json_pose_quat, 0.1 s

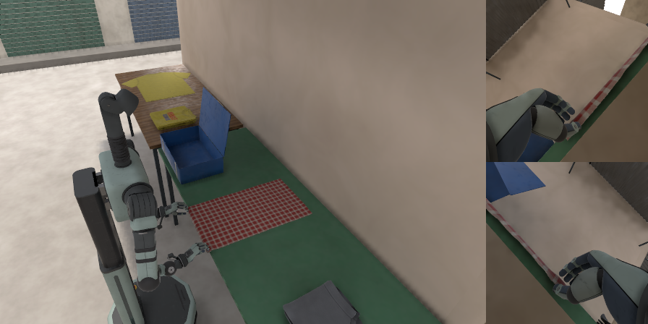R 320 -144 5, 81 16 -57, 56 10 82, 14, tips 13 26 104, 18 53 105, 3 53 105, -10 53 102. L 317 149 6, 81 -15 -56, -55 10 -83, 14, tips 13 -26 104, 18 -53 105, 3 -52 105, -11 -53 102. Base. Camera 17 -1151 1330, 37 72 -59, 90 -45 2
{"right": {"position": [0.320, -0.144, 0.005], "rotation": [0.296, 0.565, 0.681, 0.360], "gripper": 0.014, "thumb": [0.013, 0.026, 0.104], "index": [0.018, 0.053, 0.105], "middle": [0.003, 0.053, 0.105], "ring": [-0.010, 0.053, 0.102]}, "left": {"position": [0.317, 0.149, 0.006], "rotation": [0.301, -0.566, 0.679, -0.359], "gripper": 0.014, "thumb": [0.013, -0.026, 0.104], "index": [0.018, -0.053, 0.105], "middle": [0.003, -0.052, 0.105], "ring": [-0.011, -0.053, 0.102]}, "base": [0.000, 0.000, 0.000]}

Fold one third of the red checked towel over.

{"right": {"position": [0.319, -0.144, 0.004], "rotation": [0.299, 0.563, 0.677, 0.368], "gripper": 0.019, "thumb": [0.013, 0.024, 0.104], "index": [0.018, 0.055, 0.105], "middle": [0.003, 0.055, 0.105], "ring": [-0.010, 0.055, 0.102]}, "left": {"position": [0.317, 0.149, 0.005], "rotation": [0.306, -0.563, 0.676, -0.364], "gripper": 0.019, "thumb": [0.013, -0.024, 0.104], "index": [0.018, -0.055, 0.105], "middle": [0.003, -0.054, 0.105], "ring": [-0.011, -0.055, 0.102]}}
